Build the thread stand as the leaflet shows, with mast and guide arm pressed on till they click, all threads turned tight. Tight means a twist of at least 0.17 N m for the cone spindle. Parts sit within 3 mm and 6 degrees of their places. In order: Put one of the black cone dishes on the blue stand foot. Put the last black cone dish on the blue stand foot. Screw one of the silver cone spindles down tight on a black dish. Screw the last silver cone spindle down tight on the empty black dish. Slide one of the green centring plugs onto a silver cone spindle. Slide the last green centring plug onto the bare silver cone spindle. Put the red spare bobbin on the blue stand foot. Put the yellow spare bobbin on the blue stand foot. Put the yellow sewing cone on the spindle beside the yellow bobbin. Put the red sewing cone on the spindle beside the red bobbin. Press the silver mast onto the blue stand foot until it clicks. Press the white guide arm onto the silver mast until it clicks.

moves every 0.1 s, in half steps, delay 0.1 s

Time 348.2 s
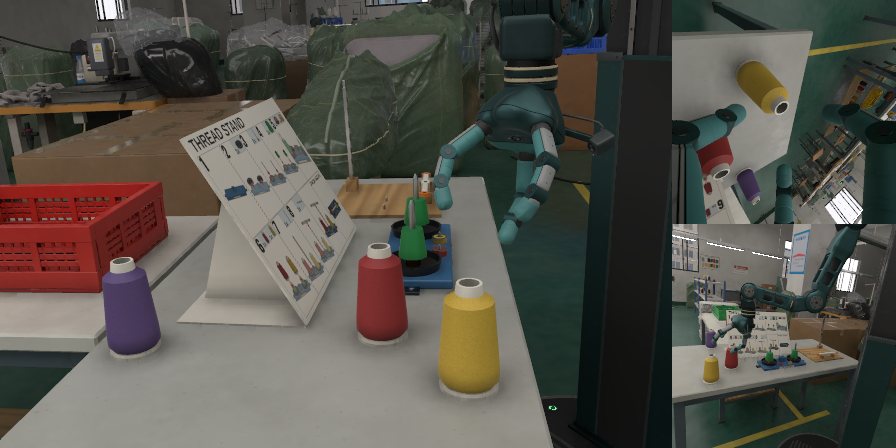C517 R539553422460577449452436440087t500448653i545526653m455526653e587500497

R483552485
R483562480
R482568478
R484564479
R485558481
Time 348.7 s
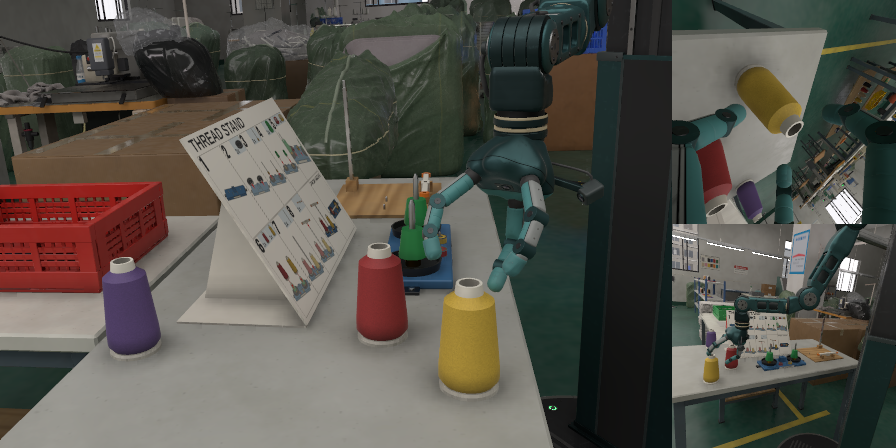C517 R535568417460577450452436440087t500448653i545526653m455526653e583497491

R489548486
R494532490
R496518496
hold
hold
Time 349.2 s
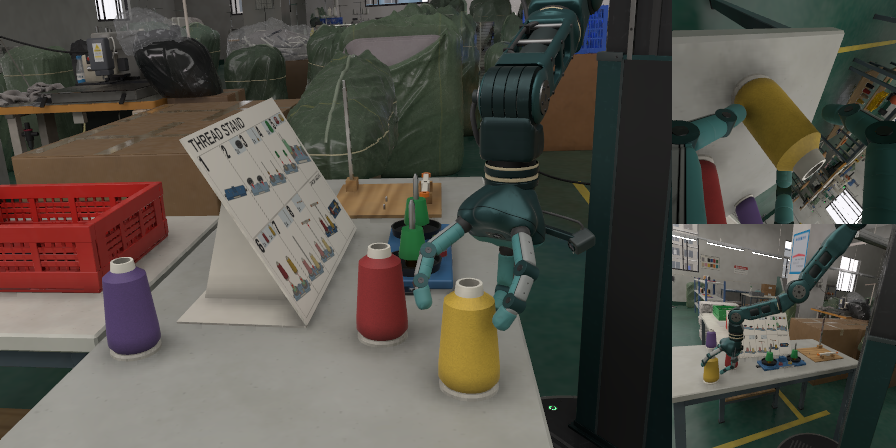C517 R532579413460577450453436440087t500448653i545526653m455526653e577492481

R502500501
Rt500506500i495497500m505497500
Rt500511500i490494500m510494500
Rt500512500i490494500m510494500
Rt500512500i490494500m511494500
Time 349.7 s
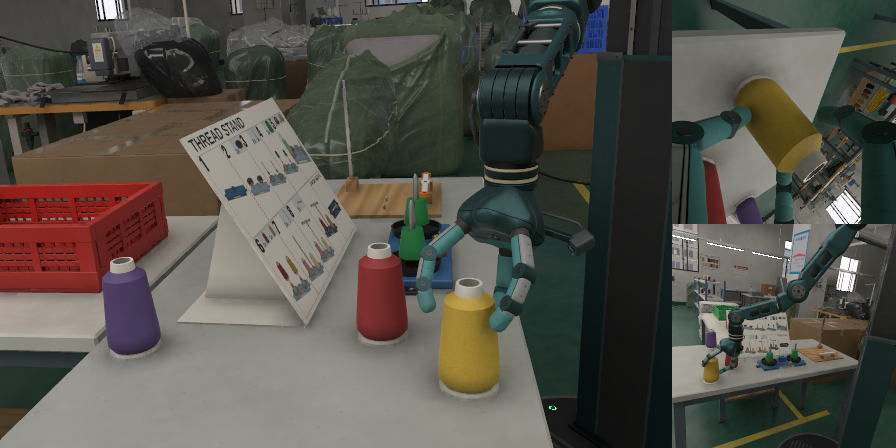C517 R532579413460577450452436440073t500455653i539523653m461522653e577492481

Rt500502499i498499499m503498499
Rt500504498i494496498m506496498
Rt500504498i493496497m507496497
Rt500508499i489494498m510494498
R500492500t500508499i489494498m511494497
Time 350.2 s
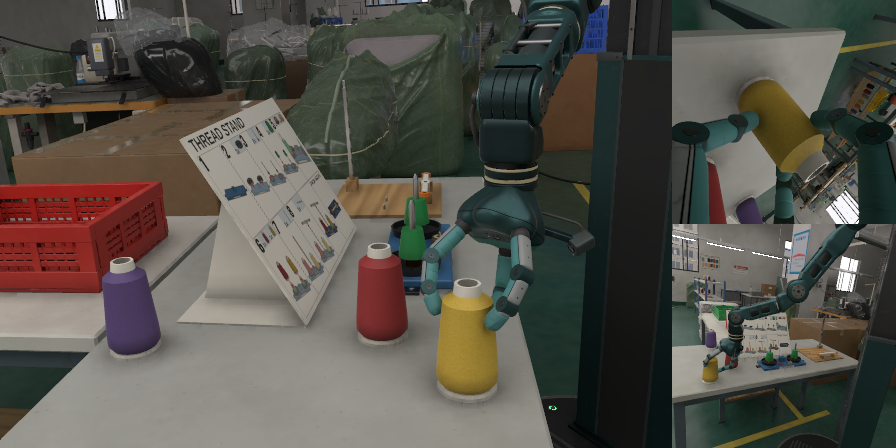C517 R532579413460577450452436440060t500462651i534520652m467519652e577492481

R500478500t500508499i488493498m512493497
R500468500i486492496m514492496
R500464500t500505498i484491495m515492495
R502472501t500506498i483491494m517491494
R500486500i482491494m518491494
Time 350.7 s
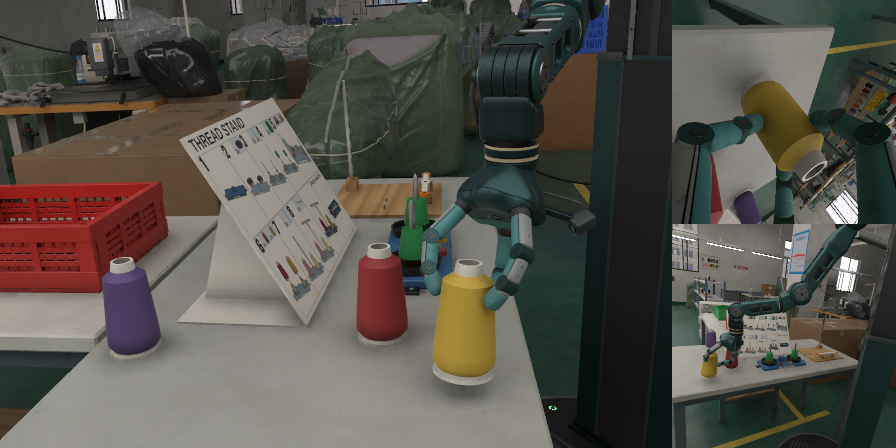C517 R532573413460577450452436440056t500467651i533519652m468519652e579494484

Rt500507498i481490494m519490494
Rt500508498i480490493m520490493
Rt500509497i478490492m521490492
R502496505497502501500t500507498i481491494m519491494
R505490512497508501500t500506499i482493495m517493495
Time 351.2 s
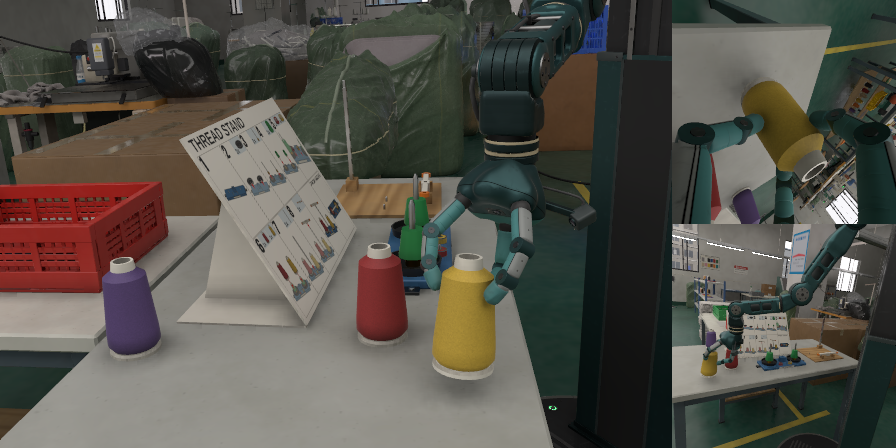C517 R532572413460577450452436440055t500468651i533519652m468519652e579494485

R510480525495518502500t500504499i484494496m516494496
R515468541491530505500i485495496m515495496
R522460560488540505500t500503499i485495496m515495496
R522450573486548506500i485496496m514496496
R522448582485554504500t500503499i486496496m514496496
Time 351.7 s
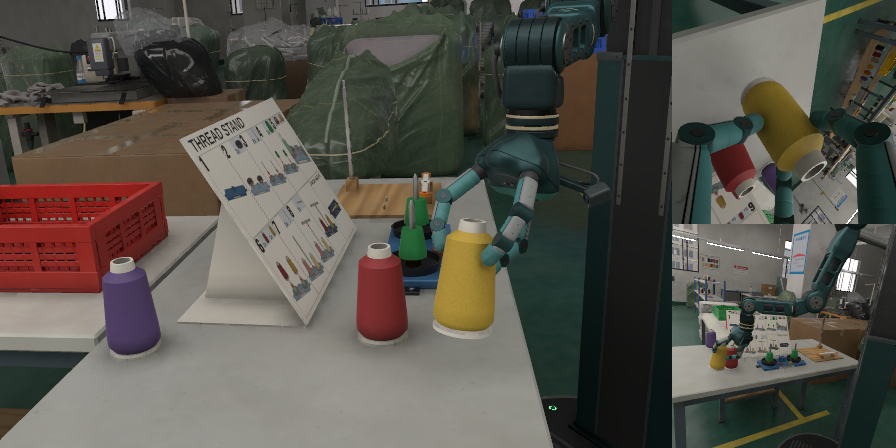C517 R536564425445572457441431459056t500467651i533519652m468519652e587500497

R519448588484556501500t500502499i486497496m514497496
R516450588485556499500i486497496m514497496
R513454591487556498500i486497497m514497497
R510458592490556497500t500502500i486497497m513497497
R507460593490556497500i486497497m513497497
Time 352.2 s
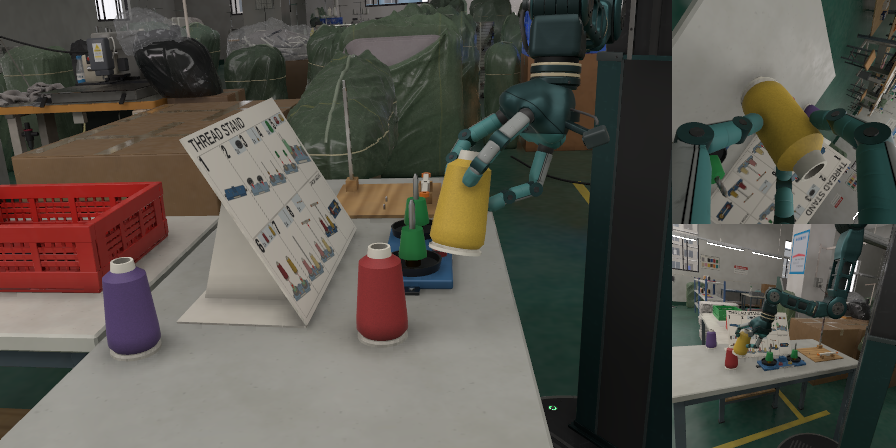C517 R540550450429568482430428503056t500467651i533519652m468519652e599504518

R506464597491556496500t500501500i486497497m514497497
R502468599492556494500i486497496m514498496
R498472599494556495500i486498496m514498496
R496476598496554496500i485498497m514498497
R493480599496554494500i486498497m514498497
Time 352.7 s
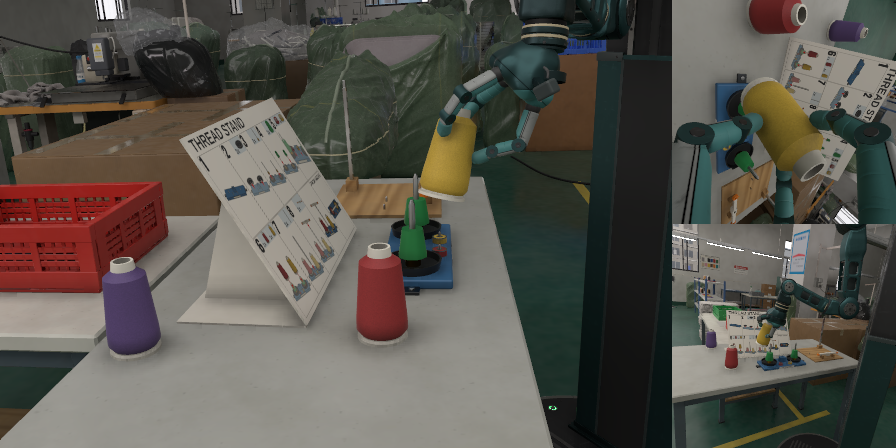C517 R541541478432572514439434544056t500466652i533519652m468519652e607503529

R490484600499552493500i486498497m514498497
R488488601499552493500i486498497m514498497
R482494603500552491500i486498497m514498497
R479502601502550487500i486498497m514498497
R475506599503546486500i486498497m514498497
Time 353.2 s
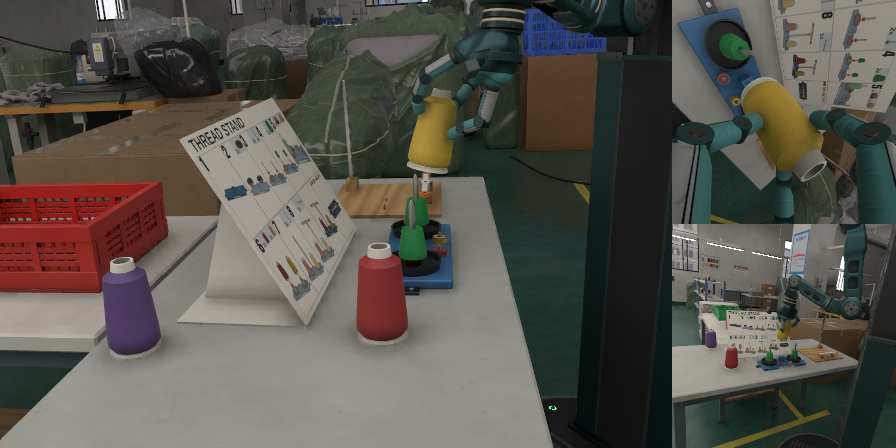C517 R538538507453578542463439570056t500466652i533519652m468519652e614503528

R472514598500544482500i486498497m514498497
R467520593498542481500i486498497m514498497
R471524577498534481500i486498497m514498497
R478524554498522486500i486498497m514498497
R486518529499512493500i486498497m514498497
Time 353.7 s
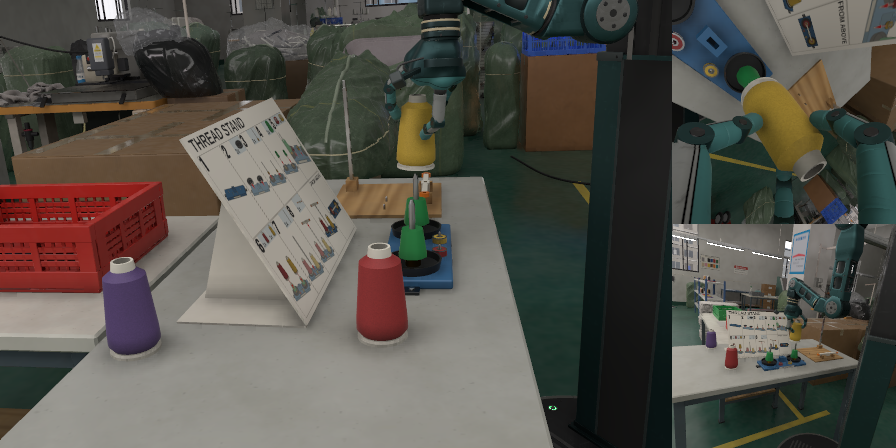C517 R532544531485584553482445582056t500466652i533519652m468519652e602504519

R495506511499504497500i486498497m514498497
Ri486498497m514498497
Ri486498497m514498497
Ri486498497m514498497
R501504498i486498497m514498497
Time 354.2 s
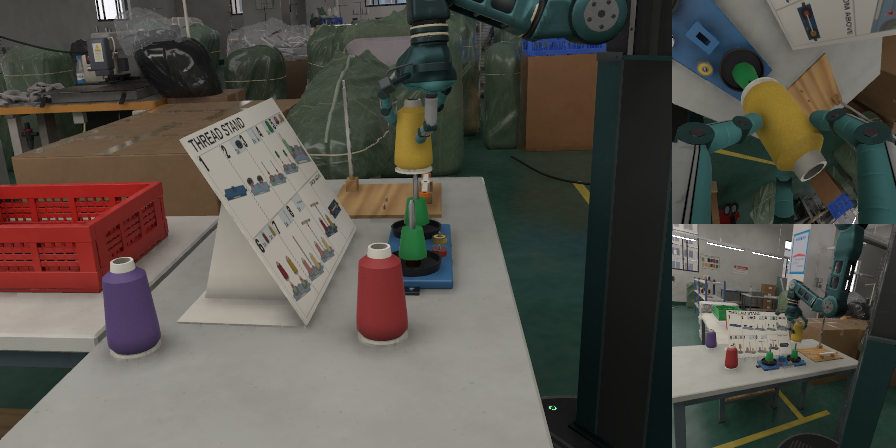C517 R531545534488584552483446583056t500466652i533519652m468519652e599504519

R503510499i486498497m514498497
R504514500498500499500i486498497m514498497
R503516499i486498497m514498497
R501524498i486498497m514498497
R500536500i486498497m514498497
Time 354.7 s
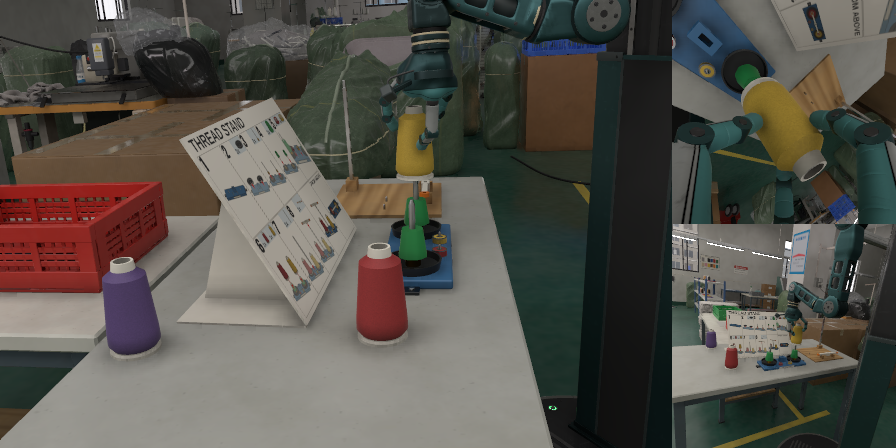C517 R532549534489585552483447583056t500466652i533519652m468519652e600504519

R500548500i486498497m514498497
R500556500i486498497m514498497
R500558500i486498497m514498497
R500560500i486498497m514498497
R500554500500500500500i486498497m514498497
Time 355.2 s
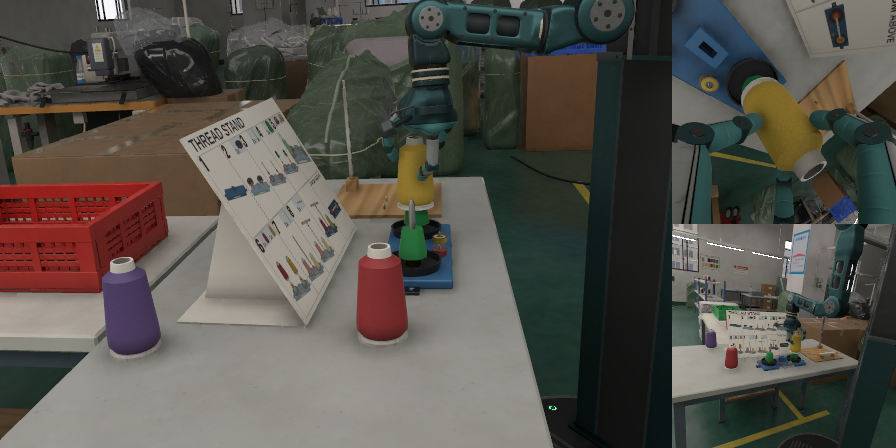C517 R532563534489585552483447583056t500466652i533519652m468519652e601504519

R500544500i486498497m514498497
R500528500i486498497m514498497
R500512500i486498497m514498497
Ri486498497m514498497
Ri486498497m514498497
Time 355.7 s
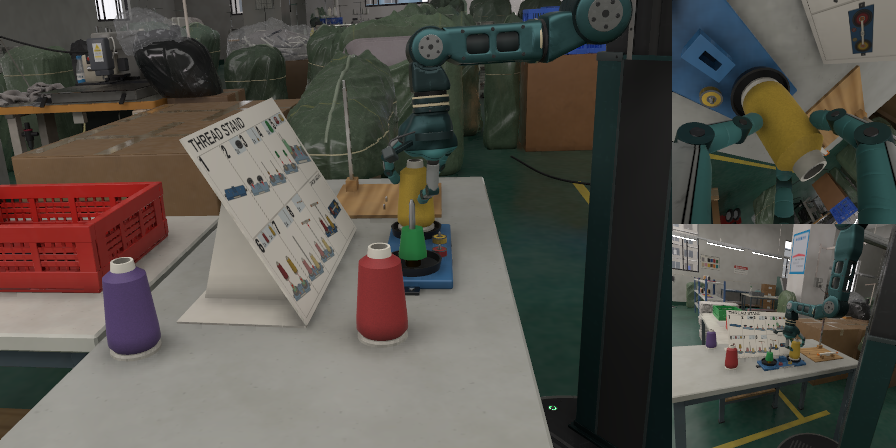C517 R532572534489585552483447583056t500466652i533519652m468519652e600504519

Ri486498497m514498497
R501502498i486498497m514498497
R500510496i486498497m514498497
R500512496503500499500i486498497m514498497
Ri486498497m514498497
Ri486498497m514498497
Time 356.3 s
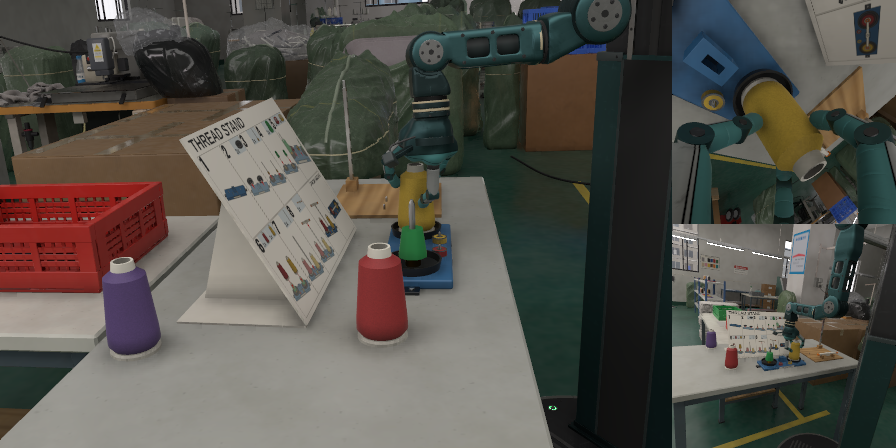C517 R532574533489584553483446582056t500466652i533519652m468519652e600504519

Ri486498497m514498497
Ri486498497m514498497
Rt500501500i493499499m507499499
R500498500t500501500i499500500m501500500
Rt500499500i501500500m499500500
Rt500498500i501501500m499501500
Rt500497500i502501500m498501500
Rt500496500i502501500m498501500
Rt500490501i507504500m493504500
Rt500489501
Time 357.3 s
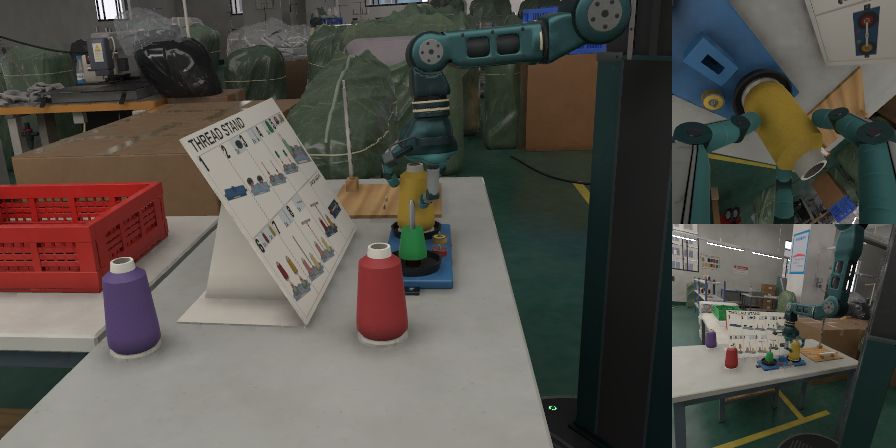C517 R532574533489584553483446582062t500463652i536521652m465520653e600504519

Ri504502500
Rt500496500
hold
R500490500
R500472500
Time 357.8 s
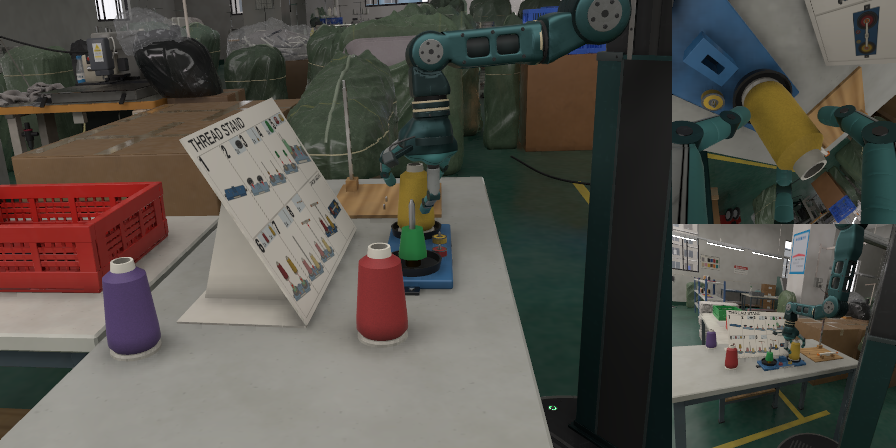C517 R532574533489584553483446582079t500452653i541524652m459524653e600504519

R500448500
R500424500
R501420498
R501432498498500499500
R497454487495492502500t500496500i504502500m496502500
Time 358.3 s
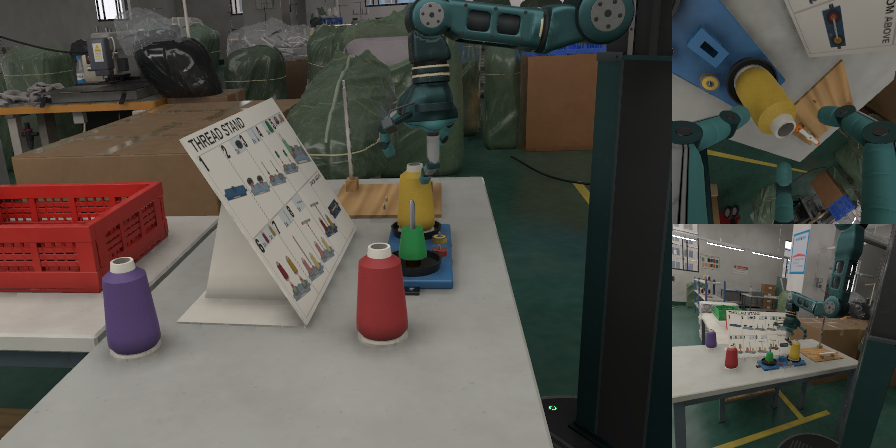C517 R532558533489584552483446583079t500452653i541524652m459524653e601504519

R496480471488482507500
R495500451482470509500
R495512433479458512500
R493518420479450512500t500499500
R491520411481448511500
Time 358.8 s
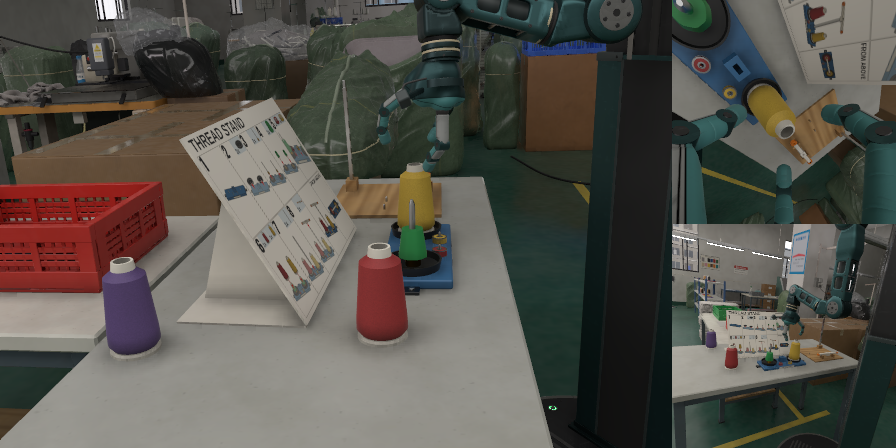C517 R530554522473589537467456584086t500448653i545526652m455526653e605504519

R489518405485446508500
R489516401490444506500
R488514398495444506500
R488510398499444506500
R489504396503444508500
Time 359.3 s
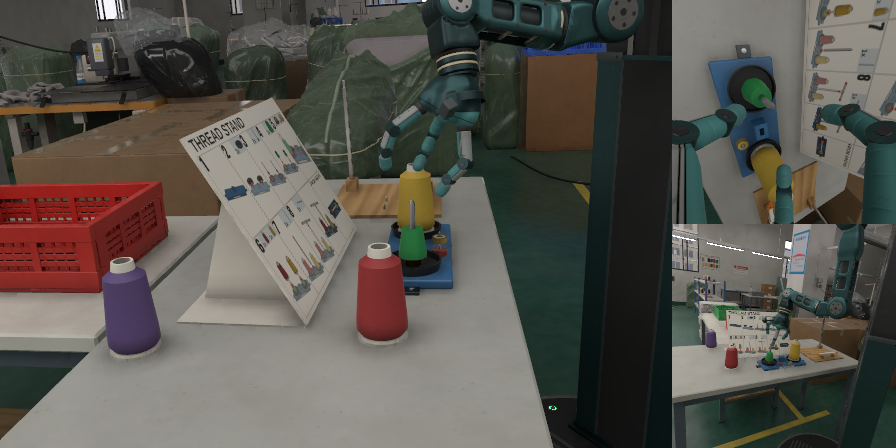C517 R527558495455589507432460562087t500448653i545526652m455526653e604504520

R489498396506446510500
R490494394510448512500
R490488394515450514500
R492484400519452516500
R492480404522456520500
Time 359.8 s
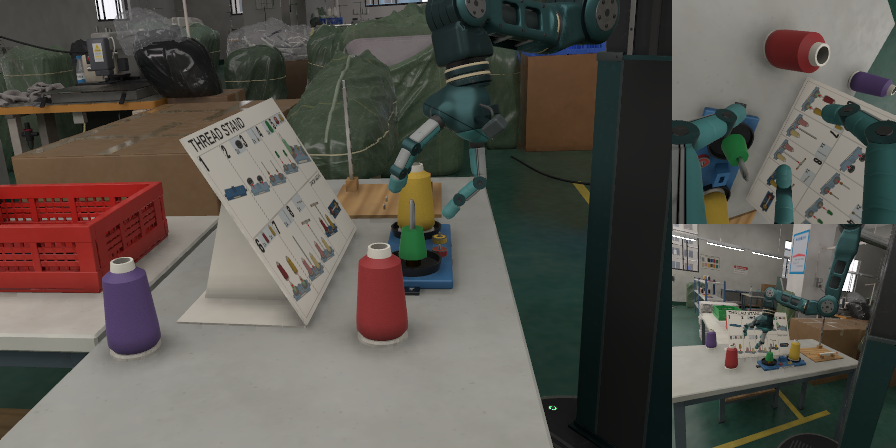C517 R524557466447584490416449517087t500448653i545526652m455526653e593504514

R493480419521466521500
R497482443516478517500
R500488469509488509500
R499496488503494504500
hold
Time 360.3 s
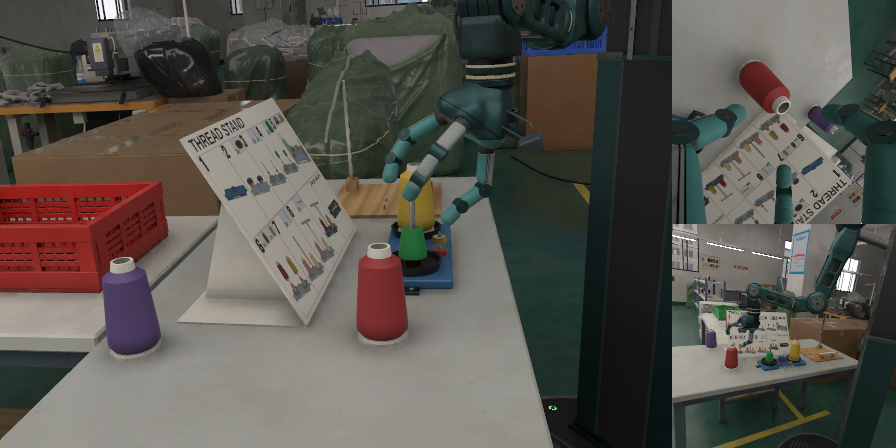C517 R522553447437577487425436485087t500448653i545526652m455526653e587501503

hold
hold
hold
R495512502
R487528503
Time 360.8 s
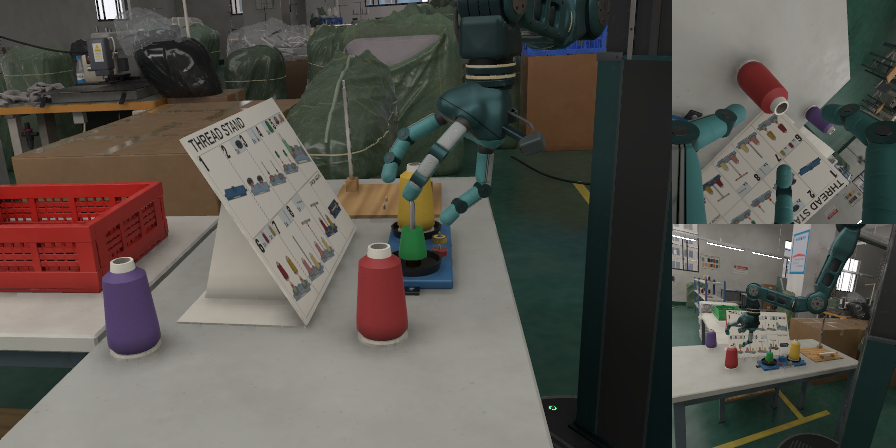C517 R522553446437577487425436484087t500448653i545526652m455526653e587501503

R478544500
R472558497
R473566496
R473568496
R474562494
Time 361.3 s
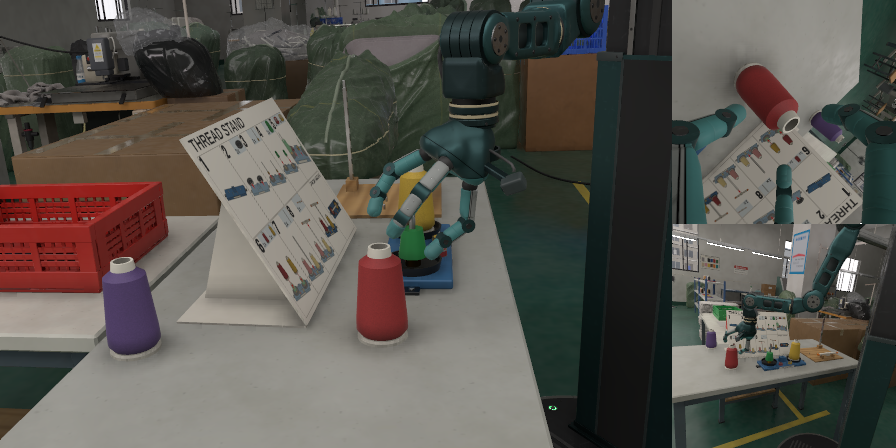C517 R516566446437577487425436485087t500448653i545526652m455526653e583500500

R478554496
R484540496
R489526499
R496512500
hold
